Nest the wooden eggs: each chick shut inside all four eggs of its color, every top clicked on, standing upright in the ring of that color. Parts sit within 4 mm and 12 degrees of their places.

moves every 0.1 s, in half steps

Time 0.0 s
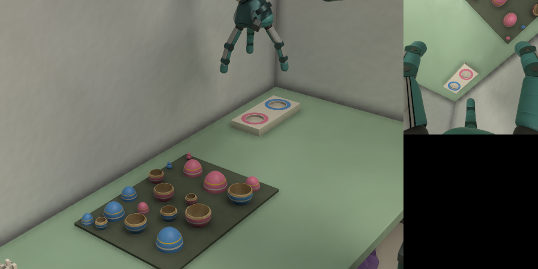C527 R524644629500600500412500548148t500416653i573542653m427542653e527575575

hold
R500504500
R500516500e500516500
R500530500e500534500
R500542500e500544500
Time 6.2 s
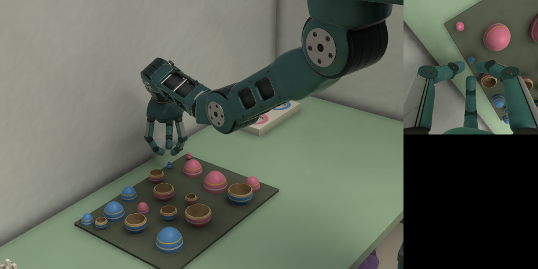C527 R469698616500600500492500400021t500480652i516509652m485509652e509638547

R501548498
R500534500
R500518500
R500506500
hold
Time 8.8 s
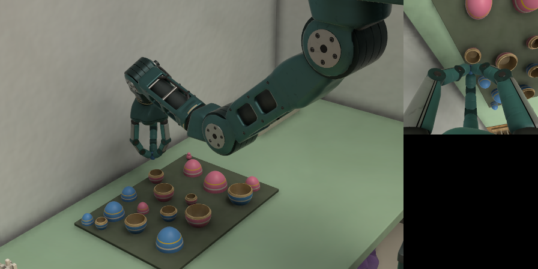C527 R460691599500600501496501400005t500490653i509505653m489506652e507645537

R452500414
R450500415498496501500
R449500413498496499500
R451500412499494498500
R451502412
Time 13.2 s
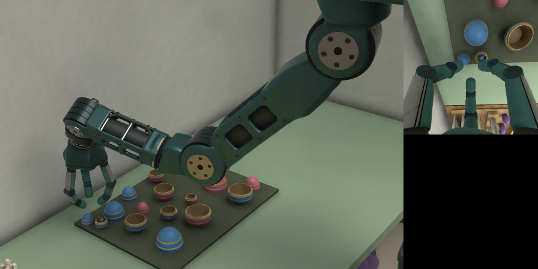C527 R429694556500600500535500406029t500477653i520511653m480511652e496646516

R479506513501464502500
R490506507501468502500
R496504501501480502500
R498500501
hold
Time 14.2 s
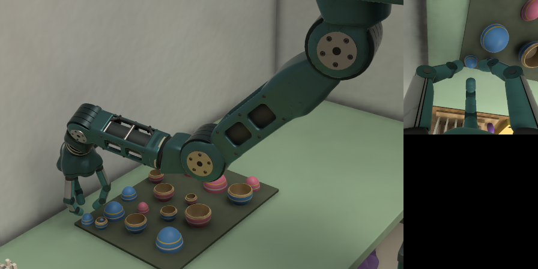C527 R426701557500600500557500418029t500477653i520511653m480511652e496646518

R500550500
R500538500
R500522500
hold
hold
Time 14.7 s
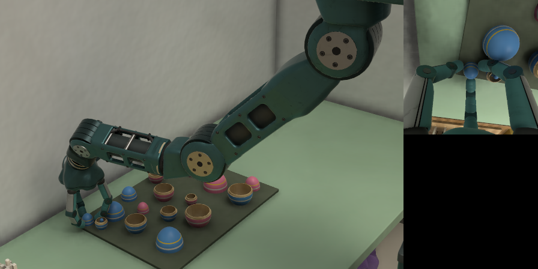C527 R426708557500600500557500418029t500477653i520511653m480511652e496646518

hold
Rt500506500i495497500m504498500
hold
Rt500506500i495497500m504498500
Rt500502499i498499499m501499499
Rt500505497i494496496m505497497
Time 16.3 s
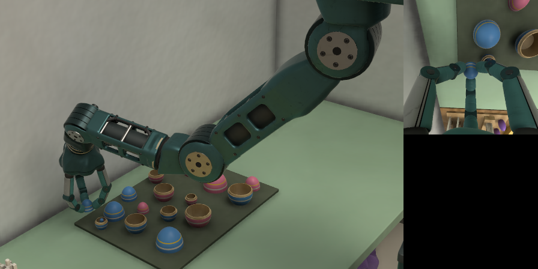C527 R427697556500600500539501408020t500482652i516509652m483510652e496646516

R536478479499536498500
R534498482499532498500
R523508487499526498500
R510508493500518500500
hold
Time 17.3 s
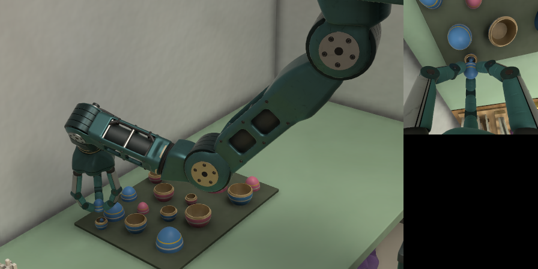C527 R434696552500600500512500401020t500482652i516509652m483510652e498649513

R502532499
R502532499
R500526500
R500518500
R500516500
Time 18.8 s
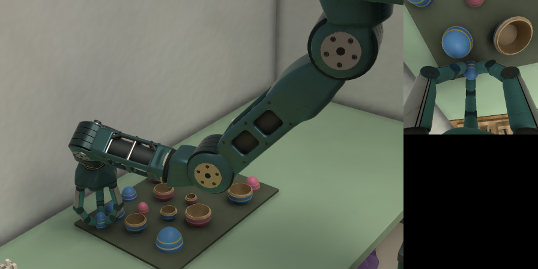C527 R434705552500600501512501401019t500483652i516509652m484509651e499650513

R501522498498500499500i476486485
hold
hold
R502514499t500516492i479488488m519489489
R502506499t500514494i482490490m517490491
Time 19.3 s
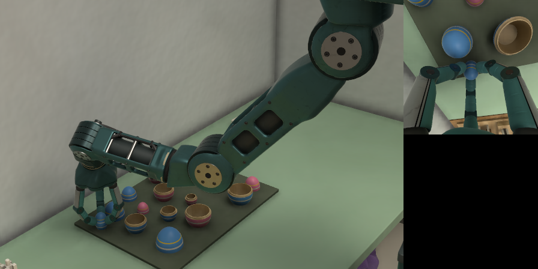C527 R434705552499600500512501401019t500483652i516509652m484509651e499650513

R502504499t500510496i486492493m512493494
R502502499t500508497i489494495m510494496
R501492498
R502480499m510494495
R500458500500506500500
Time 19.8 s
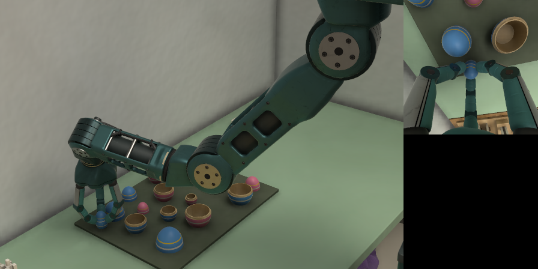C527 R435703552500600500512500401020t500482652i516509652m483510652e499650513

R507440502500512500500
R533436507500516500500
R562446513500516500500
R582470516500516500500
R591488519499516498500
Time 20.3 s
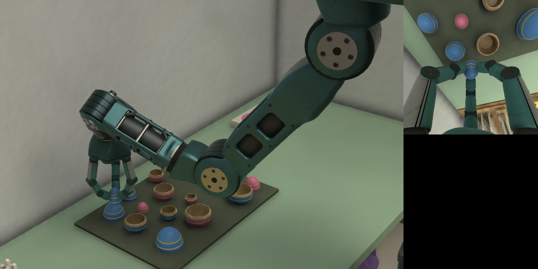C527 R444689554499600500500500400020t500482652i516509652m483510652e504654514

R595498520499516498500
R591502519499516498500
R580506516499518498500
R564508512499516498500
R544510508499514498500
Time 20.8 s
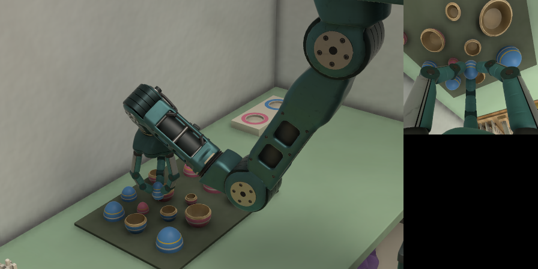C527 R469690559500600500483500401020t500482652i516509652m483510652e518661513

R524512505500512500500
R511508503
hold
R500500500501500498500
hold
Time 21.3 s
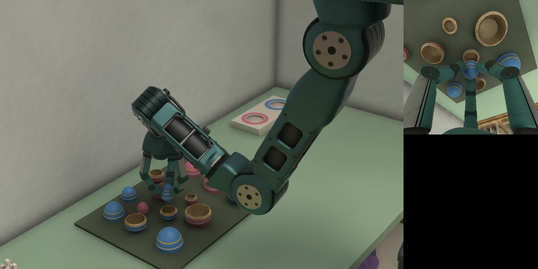C527 R472691560500600500478500402020t500482652i516509652m483510652e520662513

R498500499500500500500
R498504501
R500520500
R502538499
R501548498
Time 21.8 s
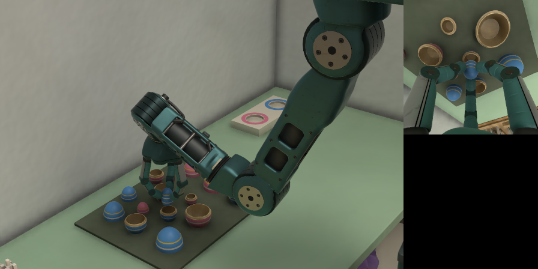C527 R472694560500600500478500402020t500482652i516509652m483510652e521663512

R501546498
R500530500
R500516500
R500506500
hold
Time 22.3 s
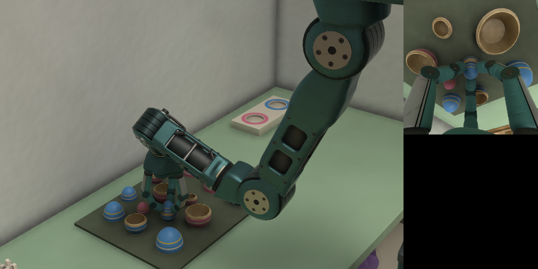C527 R472703559500600500478500402020t500482652i516509652m483510652e523664511

R500500500
hold
Rt500507497i492495496m508495496
Rt500502499i497498499m503498499
R500502500t500499500i501500500m499500500
Rt500499500i501501500m499501500
Rt500498500i501501500m498501500
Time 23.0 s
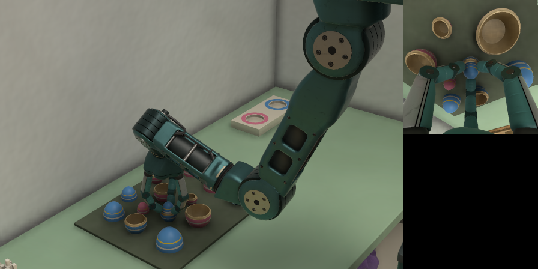C527 R472703559500600500478500402024t500480653i518510653m482511652e523664511

Rt500498500i502501500m498501500
R500496500t500494500i505503500m495503500
R499486502t500490500i509505500m492505500
R495472506m493504500
R482462516500498500500
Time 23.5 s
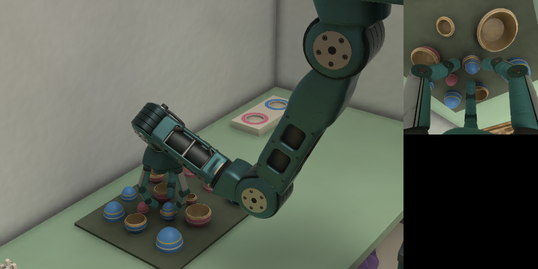C527 R471699560500600500478500402042t500470653i525515653m474515652e522663511

R467458530500494500500t500498500
R451468546498494501500
R437484556500494500500
R430496560500494500500
R432500560501494502500
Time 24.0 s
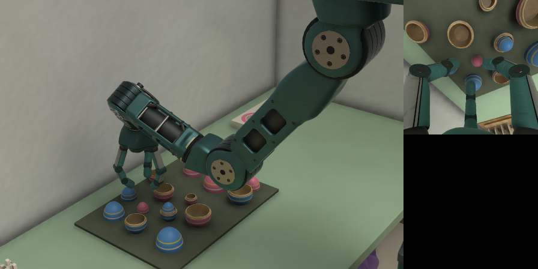C527 R458693572501600499483499401045t500469653i527515653m473515652e509654521

R442504552501494502500
R454506541501494502500
R468510526
R482510516502496501500
R492506507
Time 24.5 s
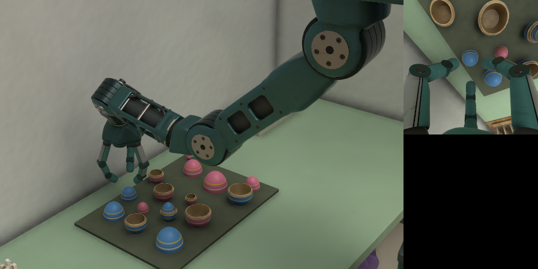C527 R447695582500600499488499401045t500469653i527515653m473515652e500644529

hold
R500500500
hold
R500504500
R500522500
R502540499
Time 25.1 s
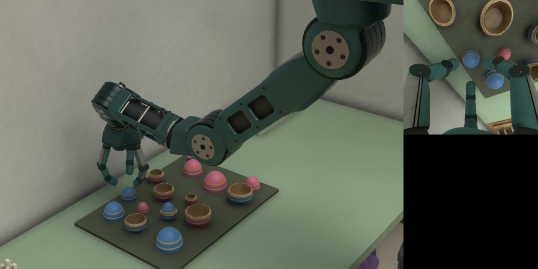C527 R447699582500600500488500401045t500469653i527515653m473515652e500644529

R502550499
R500550500
R500536500
R500520500
R500508500
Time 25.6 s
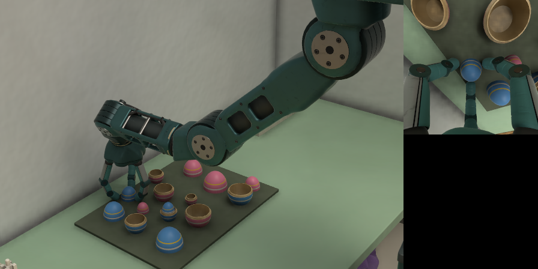C527 R447708582500600500488500401045t500469653i527515653m473515652e500644529

R500502500
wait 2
Rt500505500i495497500m504498500
hold
Rt500505500i495497500m504498500
Rt500505500i495497500m504498500
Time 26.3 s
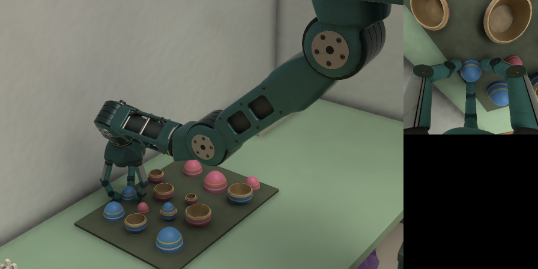C527 R447708582500600500488500401036t500474653i523513653m476514652e500644529

Rt500505500i495497500m504498500
Rt500503500i498499500m504498500
Rt500503499i496498498m503498499
Rt500506497i492495496m507496497
Rt500509496i488493494m511494495
Rt500508496i490494495m509495495
R500492500m509495496
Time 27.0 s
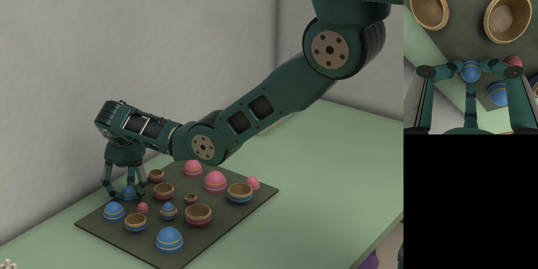C527 R447708582500600500488500401030t500477652i520512652m479512652e500644529

R500478500t500506498i492495497m507496497
R502458499
R505438496
R522434481
R548444457
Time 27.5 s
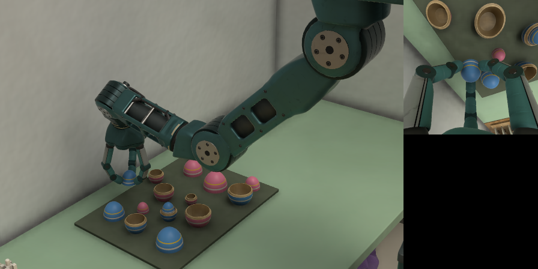C527 R450695580499600500488500401031t500477653i520512653m479512652e502647527

R571466435t500508497i490494495m509495496
R580484426i489494495m510494496
R578500431t500509496i488493494
R566508441i489493495
R550512456
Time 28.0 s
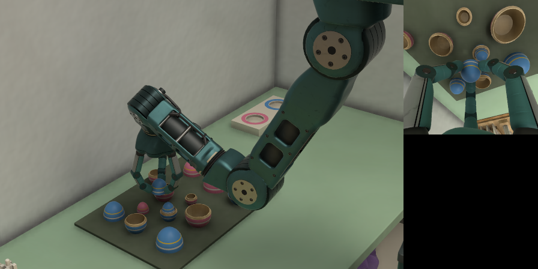C527 R469692562499600501488500401030t500477652i520511652m479512652e518661515

R531514472m511494495
R514510485
R505506494
R502502499499500498500
hold
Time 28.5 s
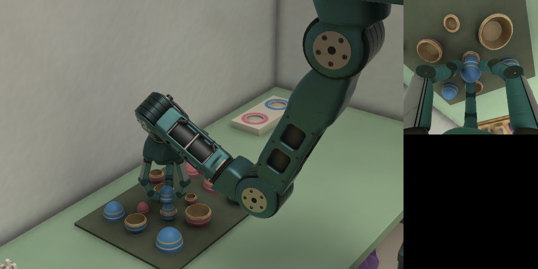C527 R472694560500600500488500401030t500477652i520511652m479512652e522663512

hold
R500512500
R502526499
R502534499
R502534499
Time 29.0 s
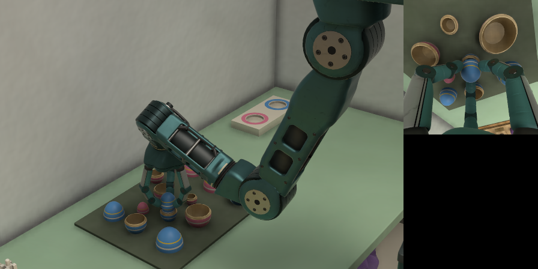C527 R472699560500600500488500401030t500477652i520511652m479512652e524664511

R500524500
R500516500
R500516500
R500518500
R499512498
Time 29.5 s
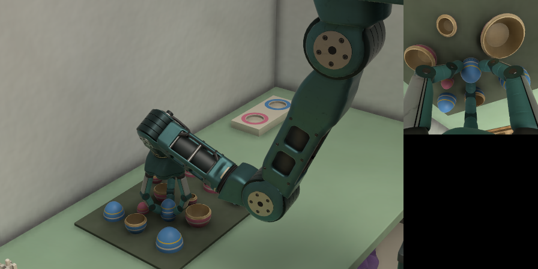C527 R472703560500600500488500401030t500477652i520512652m479512652e525664510

hold
hold
R500514500t500511496i486492494m513493495
R502516499t500517493i479488489m520489490
R502520499t500519491i476486486m523487487
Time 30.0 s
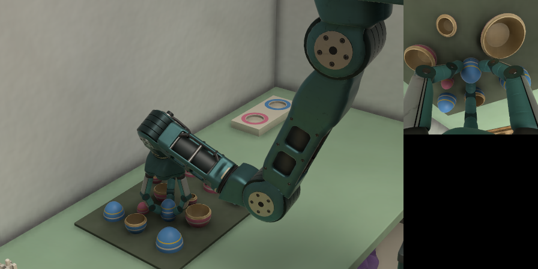C527 R472704560499600501488501401029t500478652i520511652m479512651e525664510

R502524499
hold
hold
hold
R500512500t500515493i479488489m519489490
R500506500t500513494i482490491m517490492
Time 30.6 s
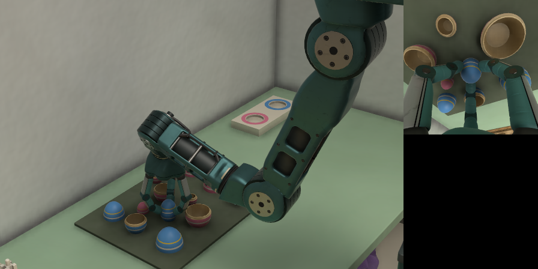C527 R472704560500600501488500401029t500478652i520511652m479512651e525664510

R500504500t500512495i484491492m515491493
R500500500t500511496i485492493m514492494
R502490499t500510496i486492494m513493495
R500476500i487492494m512493495
R498450499500494500500t500507498i491495497m508495497
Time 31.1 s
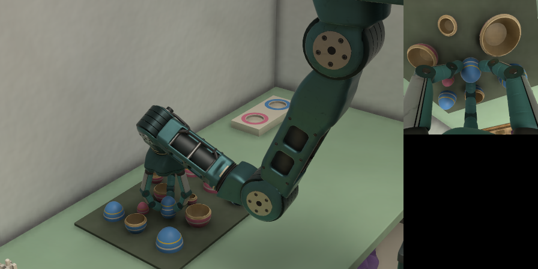C527 R472700560500600500489500401030t500477652i520511652m479512652e525664510

R490432495500490500500t500506498
R463436480500488500500i492495497m508495497
R435452465500488500500m507496497
R426476459500486500500
R434498465500488500500
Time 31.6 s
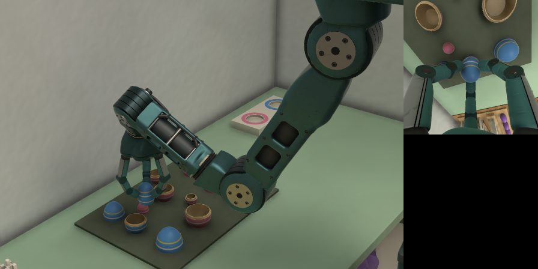C527 R459688552500600500501500400031t500477652i520512652m479512652e515660511

R455510476498490501500
R475514486498492501500
R490510495500494500500m508495497
hold
hold
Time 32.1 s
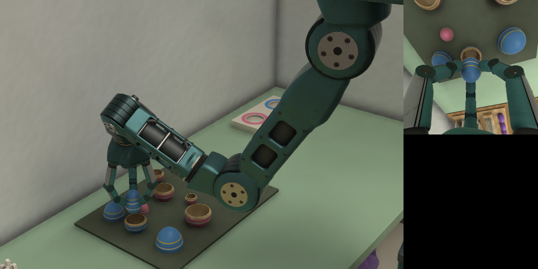C527 R454690550500600500506500400031t500477652i520512652m479512652e511659510

R502520501501500502500
R504540501
R504550499
R500546500
R500532500
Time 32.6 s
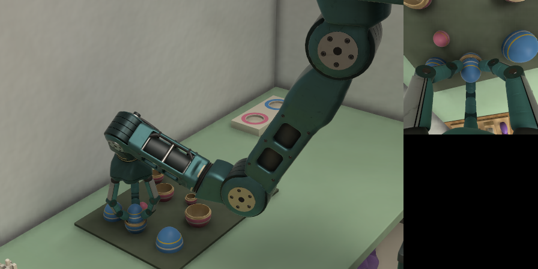C527 R455699550500600500506500400031t500477652i520512652m479512652e515661509

R500516500
R500506500
hold
R500500500
hold
Rt500505498i493496497m506496497
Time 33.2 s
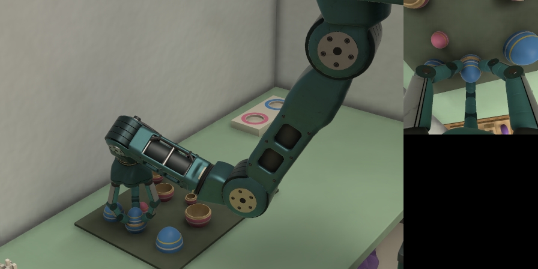C527 R454702550500600500506500400031t500477652i520512652m479512652e515661509

Rt500502499i498499499m502499499
R500502500t500499500i501500500m499500500
Rt500499500i501501500m499501500
Rt500498500i502501500m498501500
Rt500498500i502501500m498501500
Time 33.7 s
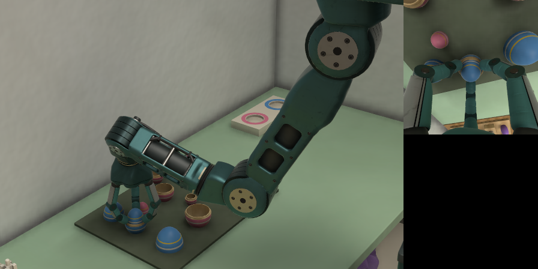C527 R455702550500600500506500400035t500475652i522513653m477513652e515661509

R500498500t500494500i505503500m495503500
R498488501t500490500i509505500m492505500
R495476504t500491500
R486464515500496500500
R476460526500490500500
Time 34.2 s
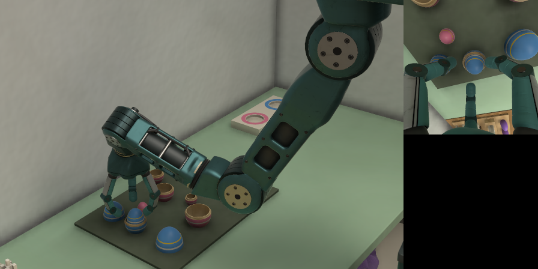C527 R452696552499600500508500400055t500464652i531518653m469518652e513660510

R461472538500488500500
R451488548500488500500
R453498545500488500500
R461504537500486500500
R474510524501488502500
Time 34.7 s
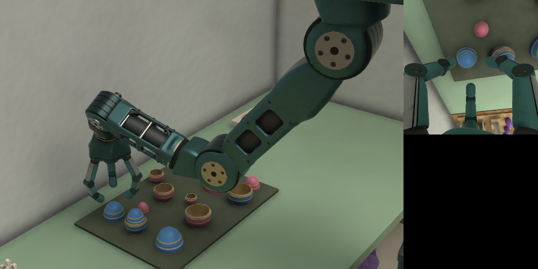C527 R441694563500600500520500402056t500464652i531518653m469518652e503652517

R487512512501492502500
R497508503
hold
R500500500
hold
R500504500
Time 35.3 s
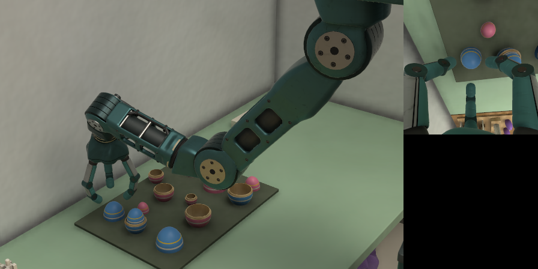C527 R440695564499600500522500403056t500464652i531518653m469518652e503651518

R500520500500498500500
R500540500
R500550500
R500548500
R500536500
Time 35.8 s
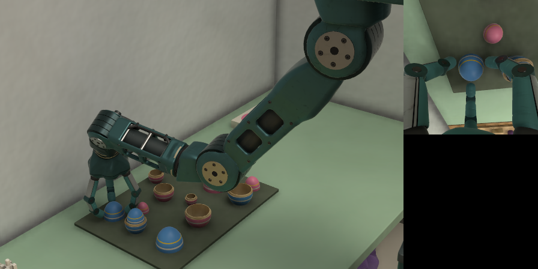C527 R440706564500600500523500403056t500464652i531518653m469518652e504652518

R498520501
R500508500
hold
hold
hold
Rt500505500i495497500m504498500
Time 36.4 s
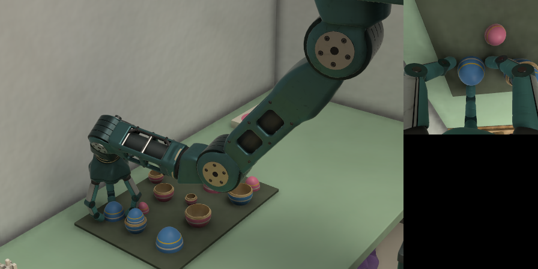C527 R440708564499600500523500403055t500464652i531518653m469518652e504652518

hold
Rt500505500i495497500
Rt500505500i495497500m504498500
Rt500505500i495497500m504498500
Rt500505500i495497500m504498500
Rt500502499i496498498m503499499
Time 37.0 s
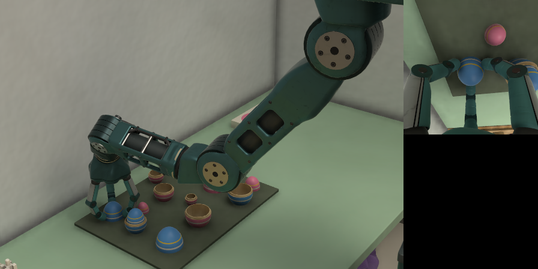C527 R440708564499600500523500403042t500471653i525514653m473516653e504652518

Rt500505497i492496496m507496497
Rt500508496i488493494m511494495
Rt500509497
R500494500m510494496
R500482500i489494496
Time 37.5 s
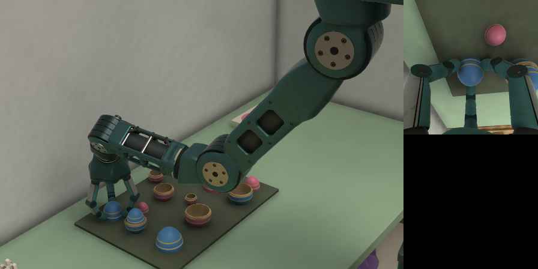C527 R440708564500600500523500403040t500472652i524514652m474515652e504652518

R500466500500502500500
R500450500500508500500
R503438495500512500500
R513430486499512498500
R529440471499512498500
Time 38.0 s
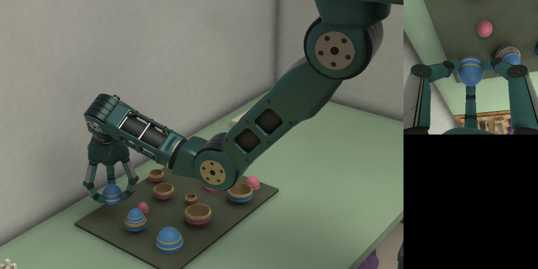C527 R441696563499600500517500402040t500472652i524514652m474515652e503651518

R545464455499512498500
R552486449499512498500
R549500454500512500500
R536510466500510500500
R522514481499508498500
